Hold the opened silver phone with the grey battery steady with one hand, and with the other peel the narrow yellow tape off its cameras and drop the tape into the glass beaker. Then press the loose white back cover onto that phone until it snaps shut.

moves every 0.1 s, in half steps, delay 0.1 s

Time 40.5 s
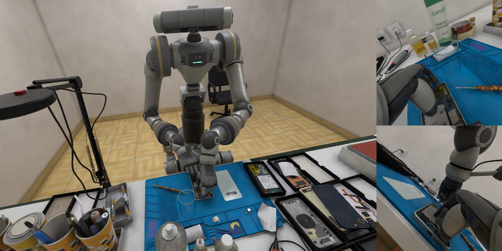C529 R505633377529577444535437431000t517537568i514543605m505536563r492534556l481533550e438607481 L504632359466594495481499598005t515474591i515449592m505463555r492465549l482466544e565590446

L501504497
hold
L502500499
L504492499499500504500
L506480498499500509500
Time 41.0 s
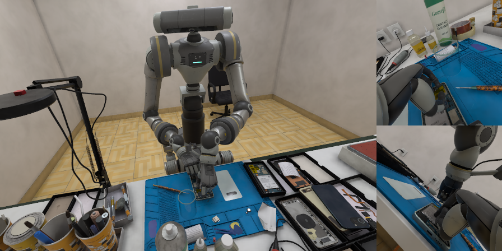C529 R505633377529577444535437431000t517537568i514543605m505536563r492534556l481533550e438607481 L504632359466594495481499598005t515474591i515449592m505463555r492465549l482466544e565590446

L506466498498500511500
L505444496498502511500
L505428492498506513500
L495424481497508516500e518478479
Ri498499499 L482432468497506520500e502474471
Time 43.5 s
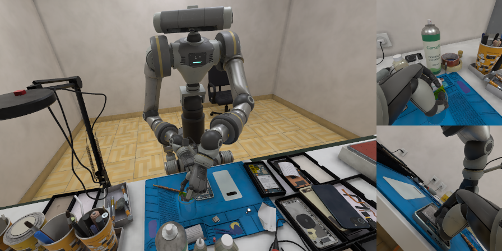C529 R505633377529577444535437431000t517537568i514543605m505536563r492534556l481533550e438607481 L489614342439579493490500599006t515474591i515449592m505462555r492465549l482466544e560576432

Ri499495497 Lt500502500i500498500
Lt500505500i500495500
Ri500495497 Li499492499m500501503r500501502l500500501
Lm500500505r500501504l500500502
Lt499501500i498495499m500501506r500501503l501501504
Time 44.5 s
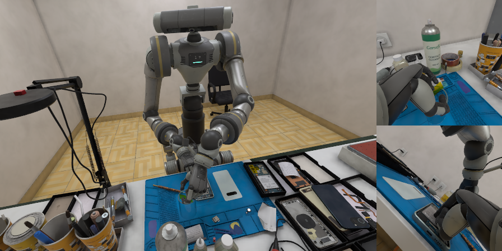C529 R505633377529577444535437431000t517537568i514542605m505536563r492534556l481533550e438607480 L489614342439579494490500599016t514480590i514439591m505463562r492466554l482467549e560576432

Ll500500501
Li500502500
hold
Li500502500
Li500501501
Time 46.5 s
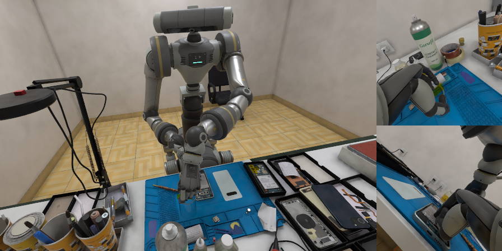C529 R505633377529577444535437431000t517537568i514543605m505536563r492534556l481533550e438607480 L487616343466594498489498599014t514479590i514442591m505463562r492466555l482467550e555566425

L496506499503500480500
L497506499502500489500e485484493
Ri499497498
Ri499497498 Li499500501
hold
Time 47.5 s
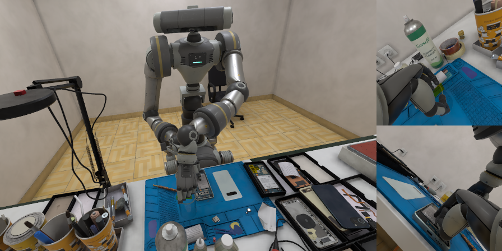C529 R505633377529577444535437431000t517537568i514543605m505536563r492534556l481533550e438607480 L487617344479598500489498599014t514479590i514442592m505463562r492466555l482467550e549560422

hold
L499506496
hold
L499506498
L501506497
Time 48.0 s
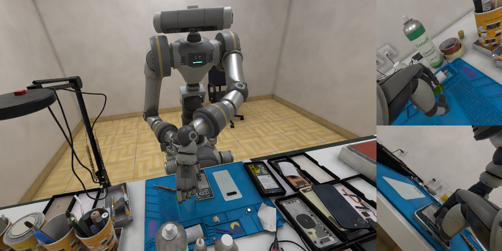C529 R505633377529577444535437431000t517537568i514543605m505536563r492534556l481533550e438607480 L487617343479598500489498599014t514479590i514442591m505463562r492466555l482467550e549560422

L501508497
hold
L499506498
Li500500501
L501508497
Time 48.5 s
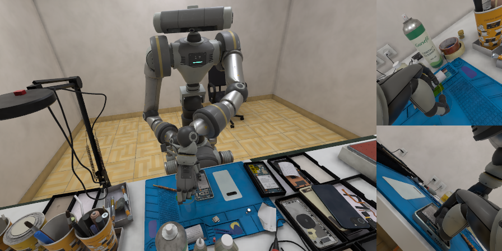C529 R505633377529577444535437431000t517537568i514543605m505536563r492534556l481533550e438607480 L487618343479598500489498599014t514479590i514442591m505463562r492466555l482467550e548560423

hold
L499502498
Li499499501
Ri500497498
Ri500497498 L501504497
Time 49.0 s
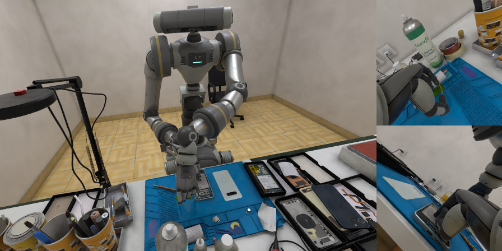C529 R505633377529577444535437431000t517537568i514543605m505536563r492534556l481533550e438607480 L487618343479598500489498599014t514479590i514443591m505463562r492466555l482467550e548560423

Ri500497498
hold
Ri500496498
Ri500496498
L502506499495498498500
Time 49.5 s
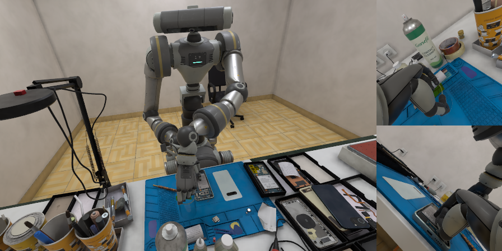C529 R505633377529577444535437431000t517537568i514543605m505536563r492534556l481533550e438607480 L487618343479598500489498599014t514479590i514443591m505463562r492466555l482467550e548560423

L502508499489494498500
L500508500482490498500i499499501
L497510499477488496500
L497510499473486495500
L497512499470484494500i499498501
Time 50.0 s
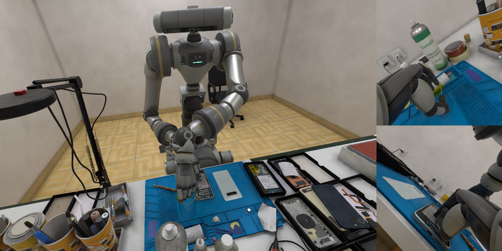C529 R505633377529577444535437431000t517537568i514543605m505536563r492534556l481533550e438607480 L487618343482597483482513597014t514479590i514443591m505463562r492466555l482467550e550562424

L497512499470484494500
L496510499471486491500
Ri500496498 L497510499474490493500
Ri500496498 L497508499476494494500e483524517
Ri500496498 L499508498481496494500e487522516
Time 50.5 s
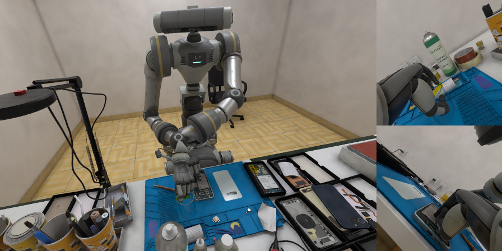C529 R505633377529577444535437431000t517537568i514543605m505536563r492534556l481533550e438607480 L487620343491590457473539588015t514480590i514441592m505463562r492466555l482467550e546568427

Ri500496498 L499506498485498495500i500501500
Ri500496498 L499504498
Ri500496498 L499504498497500499500i500501499
hold
hold
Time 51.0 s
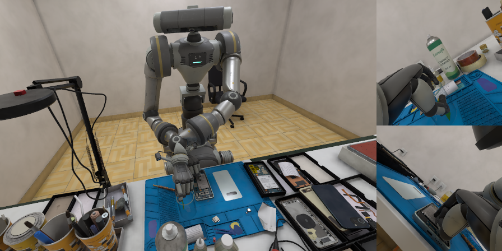C529 R505633377529577444535437431000t517537568i514543605m505536563r492534556l481533550e438607480 L487620342495586449473548584014t514480590i514442592m505463562r492466555l482467550e545571429

Ri500496498
Ri500496498
Ri500496498 L499502498
Ri500496498
Ri500496498
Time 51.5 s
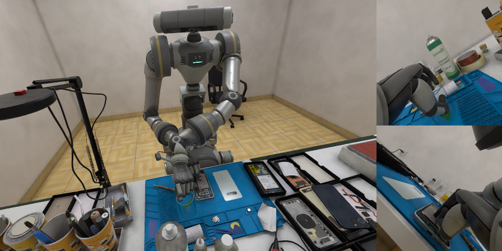C529 R505633377529577444535437431000t517537568i514543605m505536563r492534556l481533550e438607480 L487620342495586449473548584014t514480590i514442591m505463562r492466555l482467550e544571429

Ri500496498
Ri500496498
Ri500496498
Ri500496498
Ri500496498
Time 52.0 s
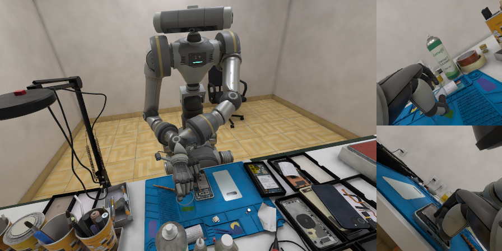C529 R505633377529577444535437431000t517537568i514543605m505536563r492534556l481533550e438607480 L487620342495586449473548584014t514480590i514442591m505463562r492466555l482467550e544571429

Ri500496498
R497524499i500496498
R497518499i500496498 L501500497
R497510499i500496498 L501494497
R496496499 L499488498
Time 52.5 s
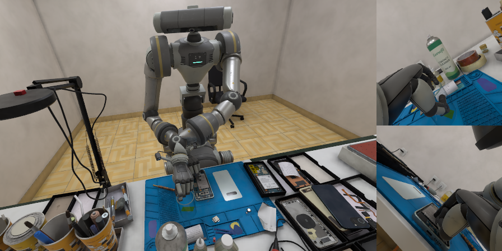C529 R505633377529578444535437431000t517537568i514543605m505536563r492534556l481533550e437607480 L487620342495586449473548584014t514480590i514442591m505463562r492466555l482467550e545571429

R488486502503500503500i500497498 L499482498
R472482510503500503500 L500472500
R461484516505500502500i499500500 L500468500
R463492516505498502500i499500500 L500474500
R474496510i500501501 L500484500
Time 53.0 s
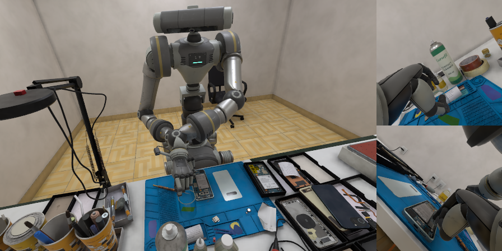C529 R499629380527580447536440428000t517536568i515537604m505536563r492534556l481533550e430605480 L487613342495586449473548584014t514480590i514442591m505463562r492466555l482467550e547569427

Ri500502501 L500494500
hold
R500502500
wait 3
L501502502
hold
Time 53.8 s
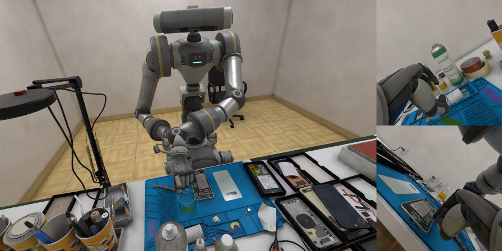C529 R496629380527581447537441428000t517537568i515540605m505536563r492534556l481533550e426603481 L487611342495586449473548584014t514480590i514442591m505463562r492466555l482467550e548568427

L501502502
hold
hold
L505502502499504498500t500501500i500499500
L510500505501508496500t500504500i500496500
R498500501 L519498510500512489500t499508500i499492500e538490493
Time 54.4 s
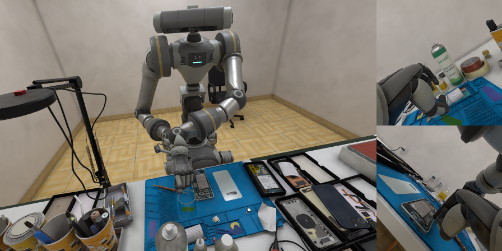C529 R496629380527581447537441428000t517537568i515540605m505536563r492534556l481533550e426603481 L487611343495586449475548584015t514480590i514441591m505463562r492466555l482467550e549568427

R496498501 L525496516500518483500t498510501i499490500e551490494
R494496502501500502500 L533496520499524479500t499511504i499489504e563502505
R497496503 L537496520500528477500t499511508i499491507e567504509
R495496504 L540496522500530477500t500509508i500493508e570492504
R492494503502500499500 L540496522500530477500t500506506i500494506e568480501
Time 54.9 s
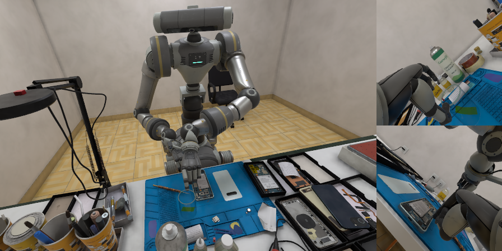C529 R495628381527581448538441428000t517537568i515540605m505536563r492534556l481533550e425603481 L495610347500586449501551586037t512495596i513427597m505463562r492466555l482467550e563568427

R492492503 L538498522500528477500e564474500
R491490503 L538496522500528477500
R489490504501500502500 L538498522500528477500
R489488504 L538502522500530477500
R489488504 L536506523499530475500
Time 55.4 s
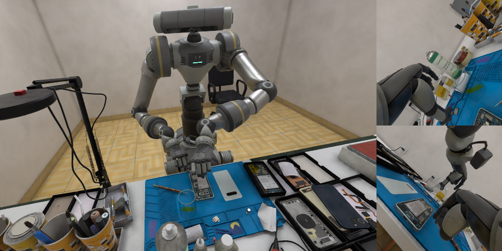C529 R493625382526581448538442428000t517537568i515540605m505536563r492534556l481533550e421601481 L505609353504585448532548582044t513499600i513422601m505463562r492466555l482467550e580561427

R489488504502500499500 L534510524499528475500
R487486505 L533514526500528477500e538466505
R487486505501498502500 L533516526500528477500
R489486506501498502500 L532520524500528477500
R489490506 L530524525502530476500
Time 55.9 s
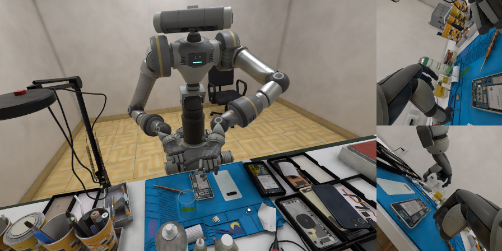C529 R490621383526582449539443428000t517537568i515540605m505536563r492534556l481533550e417598481 L515612360510583445565537567044t513499600i513422601m505463562r492466555l482467550e592553429

R489490504502500499500 L531524527502530476500
R491490503 L529522528499528475500
R492492503 L529524528499528475500
R492492503501500502500 L530524525500528477500
R492494503 L531526527500528477500e513470502
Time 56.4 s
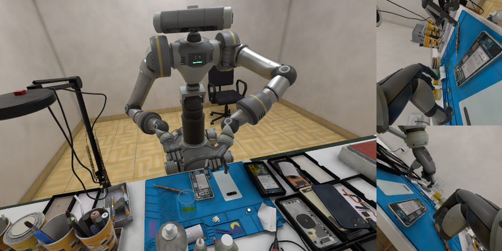C529 R487619384526583450539444427000t517537568i515540605m505536563r492534556l481533550e413596481 L524618367514580442587519546044t513499600i513422601m505463562r492466555l482467550e599547431

R494494500 L529524528500528477500
R496496499 L526520525501526478500
R498496501 L525520521499522481500
R498498501 L518514515500516487500
R498498501 L510508509501510491500
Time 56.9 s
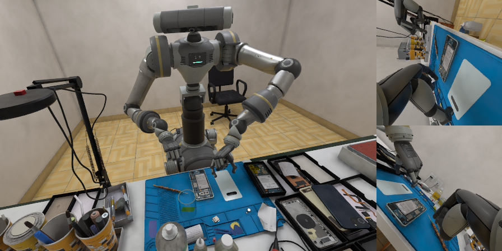C529 R486618385526583450539444427000t517537568i515540605m505536563r492534556l481533550e411595481 L530624373515577438597502526044t513499600i513422601m505463562r492466555l482467550e601540432

hold
hold
hold
L502500499
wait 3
R500498500
hold
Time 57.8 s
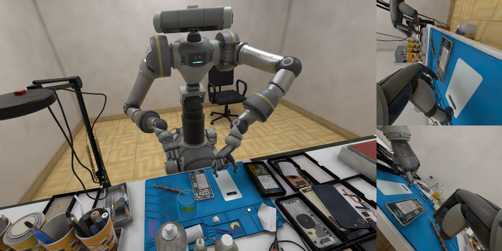C529 R486617385526583450539444427000t517537568i515540605m505536563r492534556l481533550e411595481 L532625374515577438598498522044t513499600i513422601m505463562r492466555l482467550e602539431

hold
hold
L500514494
L500528489
L500540489500502500500
L500542489
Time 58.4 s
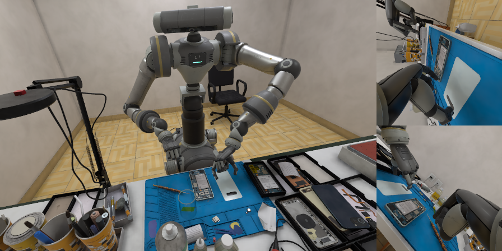C529 R486617385526583450539444427000t517537568i515540605m505536563r492534556l481533550e411595481 L532628373515577438598498522044t513499600i513422601m505463562r492466555l482467550e601541431

L500532494
L499516496
L500506500
L500502500
hold
